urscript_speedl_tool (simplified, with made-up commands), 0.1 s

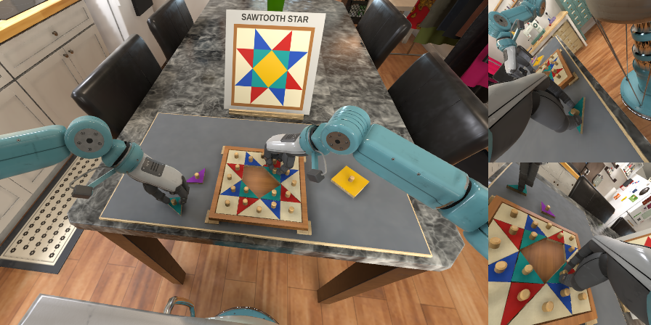R 84 462 348, -3 100 2, -78 -4 62, 0, tips 16 37 124, 16 59 125, 7 45 63. L -169 470 259, 0 100 0, -100 0 4, 10, tips 15 -29 124, 15 -65 125, 6 -44 74. Base. Camera 1417, 0 78 62, 100 0 0

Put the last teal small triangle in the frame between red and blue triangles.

right: speedl(in_tool([0.000, 0.000, 0.000, 0.00, 0.00, 0.00]), a=5)
right: rq_move(255)
right: set_thumb([-0.010, -0.060, 0.020])
right: set_index([-0.005, 0.054, 0.017])
right: set_middle([0.000, 0.000, 0.000])
left: speedl(in_tool([0.000, 0.000, 0.000, 0.00, 0.00, 0.00]), a=5)
left: rq_move(238)
left: set_thumb([-0.002, -0.035, -0.003])
left: set_index([0.006, 0.040, 0.001])
left: set_middle([0.000, 0.000, 0.000])
set_base([0.000, 0.000, 0.00])
